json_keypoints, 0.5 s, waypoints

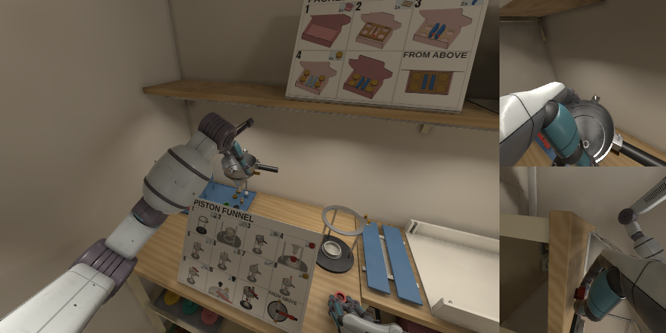R 468 -242 20, 88 7 -46, -6 100 5, 16, tips 22 33 153, 23 82 155, 9 56 78. L 804 123 300, 24 -36 -90, -83 -56 1, 119, tips 21 16 150, 30 -137 148, 6 -136 153. Base. Camera 138 10 696, 85 9 -52, 10 -99 0
{"right": {"points": [362.3, -251.1, 76.0, 469.3, -260.1, 19.5, 467.3, -224.6, 21.3], "thumb": [21.9, 32.9, 152.9], "index": [22.9, 81.5, 154.8], "middle": [8.8, 56.3, 78.4]}, "left": {"points": [776.0, 165.6, 408.6, 746.9, 83.4, 300.9, 861.7, 161.7, 299.7], "thumb": [20.9, 16.1, 150.0], "index": [30.2, -137.4, 148.2], "middle": [5.8, -135.7, 152.7]}, "base": [0.0, 0.0, 0.000]}

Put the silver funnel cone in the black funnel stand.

{"right": {"points": [361.8, -251.4, 75.9, 468.3, -252.9, 19.7, 467.1, -232.3, 20.7], "thumb": [24.4, 48.9, 148.9], "index": [24.8, 65.5, 149.8], "middle": [8.8, 56.4, 78.4]}, "left": {"points": [721.7, 86.0, 424.3, 694.6, 3.5, 316.9, 805.8, 83.6, 314.7], "thumb": [19.9, -15.0, 154.1], "index": [28.9, -115.0, 153.5], "middle": [7.4, -113.8, 155.5]}, "base": [0.0, -0.1, 0.000]}
